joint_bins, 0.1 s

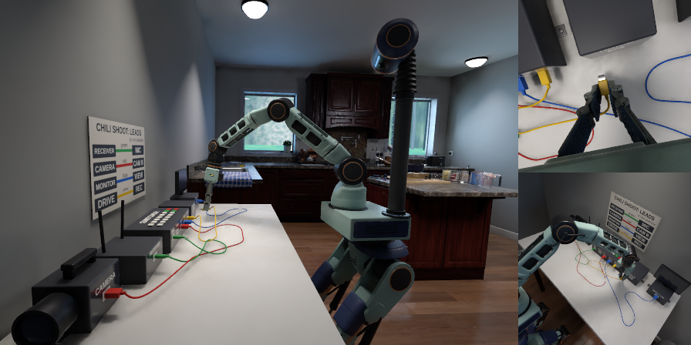R joints 15 45 -20 80 25 51 -40, 598 -266 73, 18 1 -98, -6 -100 -2, 16. Torso joints 317. Base. Camera 512 943 352, -13 -99 -10, -99 13 2

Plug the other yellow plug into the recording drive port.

133 135 129 116 128 133 127 15 128 128 128 128
